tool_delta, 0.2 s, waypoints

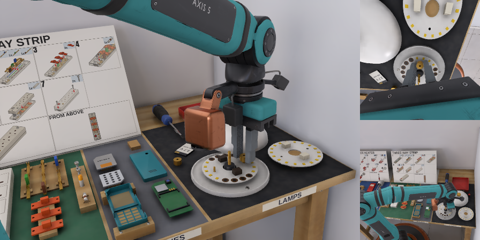R 106 332 583, -1 100 0, 65 0 -76, 20. Camera 369, -3 39 92, 100 7 0

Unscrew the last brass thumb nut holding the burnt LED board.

R500500500500500516511
